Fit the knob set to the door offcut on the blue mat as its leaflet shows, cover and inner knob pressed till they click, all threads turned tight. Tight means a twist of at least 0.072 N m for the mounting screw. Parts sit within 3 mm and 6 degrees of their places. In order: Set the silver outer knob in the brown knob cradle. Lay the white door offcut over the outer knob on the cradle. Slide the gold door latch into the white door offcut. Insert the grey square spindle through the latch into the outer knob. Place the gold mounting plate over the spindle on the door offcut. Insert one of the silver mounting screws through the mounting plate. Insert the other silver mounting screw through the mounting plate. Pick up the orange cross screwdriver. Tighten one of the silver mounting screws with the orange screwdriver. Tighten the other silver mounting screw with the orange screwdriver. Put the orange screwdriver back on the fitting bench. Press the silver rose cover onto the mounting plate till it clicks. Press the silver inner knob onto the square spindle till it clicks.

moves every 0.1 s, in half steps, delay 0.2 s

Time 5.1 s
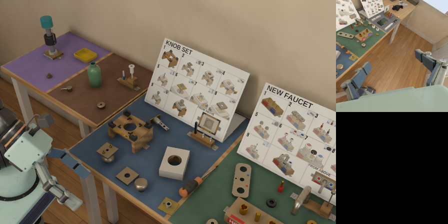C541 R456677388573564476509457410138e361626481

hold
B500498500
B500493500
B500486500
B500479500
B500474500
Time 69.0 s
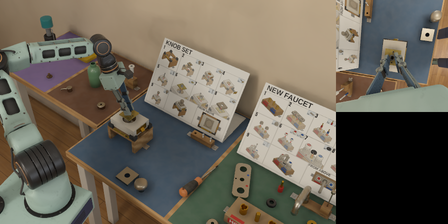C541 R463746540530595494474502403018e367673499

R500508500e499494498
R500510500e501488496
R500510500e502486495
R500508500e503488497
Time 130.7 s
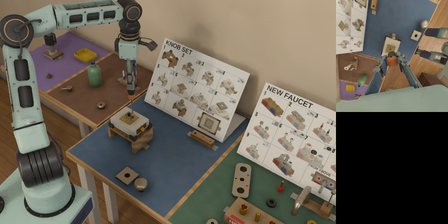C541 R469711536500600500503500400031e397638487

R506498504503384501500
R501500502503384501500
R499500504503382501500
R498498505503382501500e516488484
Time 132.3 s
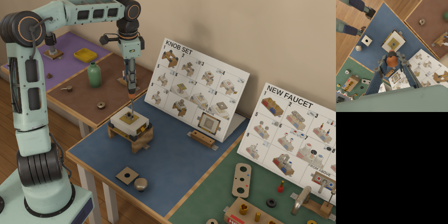C541 R468711537500600500461499592031e408626474

R500498500500500500500
hold
hold
hold
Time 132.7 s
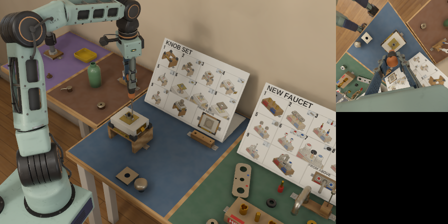C541 R468711537499600500457500590031e409626474

R499500498
R499504498
R499508498
R500512500500508500500
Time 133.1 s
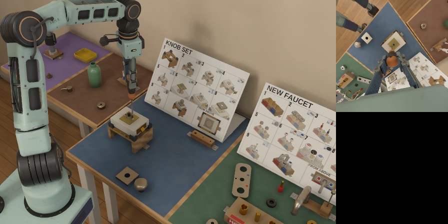C541 R468711537499600500457500590031e409626474

R502510499500550500500
R503506501500594500500
R501506504497614499500e470524534
R501506504497618499500
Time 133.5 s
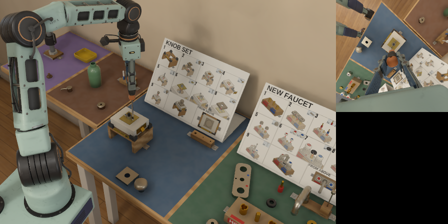C541 R468712537499600501482499598031e408627475

R503506503497618499500
R505506502497618499500e470532536
R504506501497620499500
R502506499497620497500
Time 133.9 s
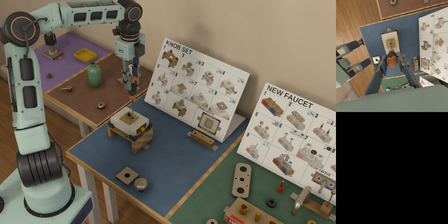C541 R469712537499600500564501576031e403632482

R504506499497618497500e468540535
R503506497497618497500
R501506496497620497500
R501506496497620497500e472546535
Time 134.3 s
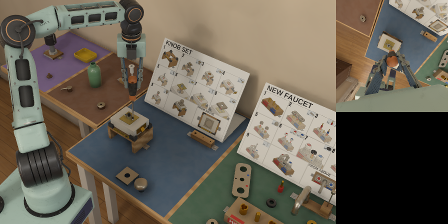C541 R470712537498600500600502497031e397639489

R501506497495620498500
R499506498495612498500
R497506497497586497500
R501506497497556499500
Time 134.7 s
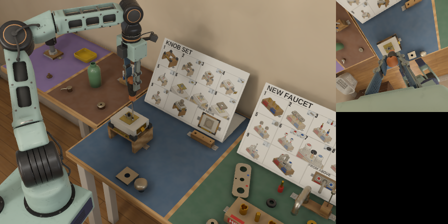C541 R470712536498600501560501420031e393648496

R499506498497542499500e495526517
R499506498497540499500
R499506498497540499500
R500506500496546499500
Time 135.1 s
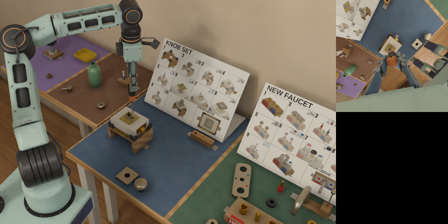C541 R469712535499600501521502402031e391653500

R498506501496574499500
R497506499496602499500
R496506499496616499500e491522512
R496506501496618499500e494506502
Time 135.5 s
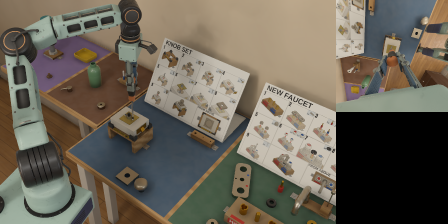C541 R469712535499600501474501403031e390657502

R494506502496620499500e494508502
R499506503496620501500e497508503
R496506501498618501500e499506503
R497506503498620501500e497500499
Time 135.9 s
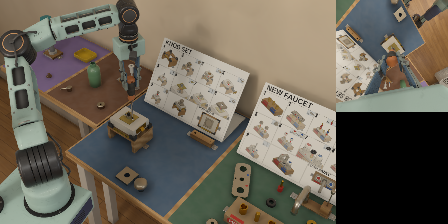C541 R468712536500600500409500459031e389660503

R500506506496620501500e499510504
R501506508496618501500e502508506
R500506506498618501500e499516509
R498506505499612498500
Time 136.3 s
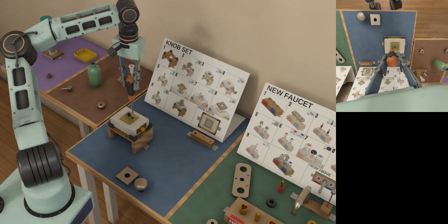C541 R468712536499600500411500546031e389661504

R501506504500570500500
R501506504500524500500
hold
hold
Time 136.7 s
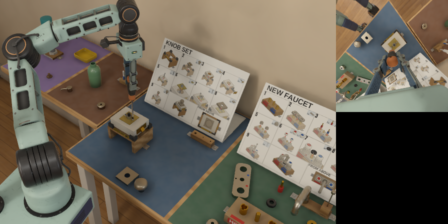C541 R468712537499600499456500590031e390665506

R499496503
R498490501502492499500
R500488500503450501500
R499494496503406501500
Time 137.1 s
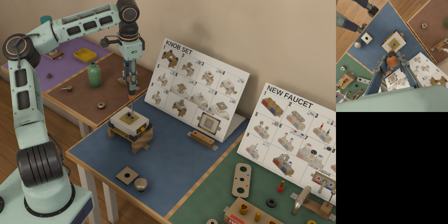C541 R468712537500600499456501590031e390665506

R501500496503388501500
R499500496502384499500
R501498496502380499500
R501498496502382499500e503462473
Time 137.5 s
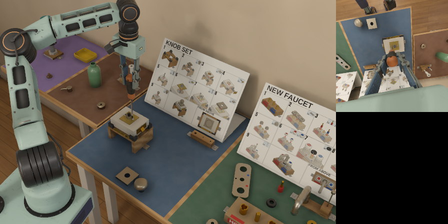C541 R468711536499600500409499541031e390658502

R505500496503384501500
R506500498503384501500
R502500499502382499500
R501498496504382499500
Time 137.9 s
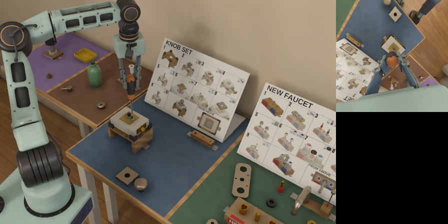C541 R468711536499600500411499455031e391649496

R504498499503384501500
R506500500503382501500
R505500502503382501500
R501498504503382501500
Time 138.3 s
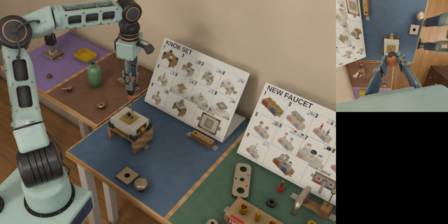C541 R469711535499600500480499402031e395639489

R501498502504382499500
R503500501504384501500
R501498504503384501500
R502498506503384501500e525484481
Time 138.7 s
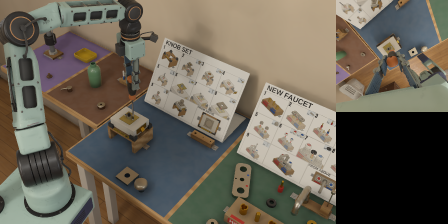C541 R470711536500600500565500424031e402631481

R500500506503384501500e508496493
R498500505503384501500e497502503
R492500503502384499500e493504505
R492500503502382499500e493504505
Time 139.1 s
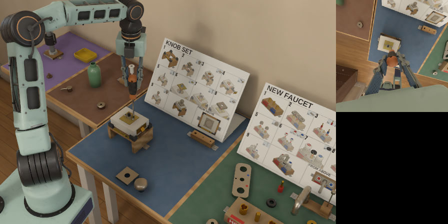C541 R470711537499600500600501502031e407628477

R498498501503382501500e499502503
R497500503501384502500e501500502
R496500501501384502500e501498497
R497500497503382501500
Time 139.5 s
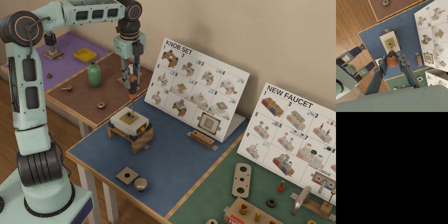C541 R469711537499600500561500580031e406629478

R497498497503382501500e520482474
R498498494503388501500
R496500501500432500500
hold
